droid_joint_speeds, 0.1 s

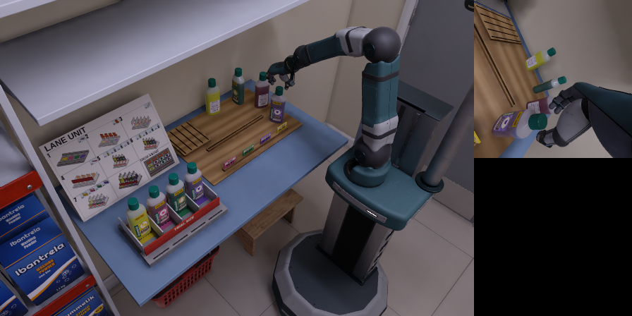R joints 102 8 121 10 -30, -50 -498 1067, -32 -7 -94, 20 -98 0, 48, tips 15 15 125, 21 78 125, 4 78 125. Torso joints 647. Base. Camera 987 348 2022, -47 -50 -72, -73 68 1

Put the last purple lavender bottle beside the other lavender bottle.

[0.00, 0.14, 0.10, -0.25, 0.00, 0.57, 0.000, 0.015, 0.000, 0.000, -0.021, 0.000, 0.000, -0.021, 0.000, 0.000, 0.000, 0.000, 0.00]
